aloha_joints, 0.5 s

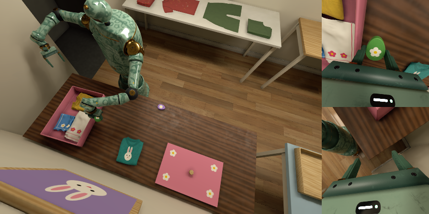R joints 78 79 -72 108 131 -85 -39, 449 -343 178, 12 43 -89, 99 -6 10, 90. L joints 71 36 -60 81 102 -118 -79, 576 256 103, 8 3 -100, -41 91 -1, 52. Torso joints 311. Base. Camera 607 836 1124, -36 -22 -90, -61 79 5
[1.231, 0.625, -1.040, 1.417, 1.772, -2.063, -1.378, 0.47, 1.358, 1.379, -1.250, 1.878, 2.282, -1.485, -0.678, 0.82, 0.311, 0.000, 0.000, 0.000]

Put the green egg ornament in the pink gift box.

[1.304, 0.432, -1.069, 1.250, 1.692, -2.049, -1.381, 0.44, 1.358, 1.379, -1.250, 1.878, 2.282, -1.485, -0.679, 0.82, 0.311, 0.000, 0.000, 0.000]
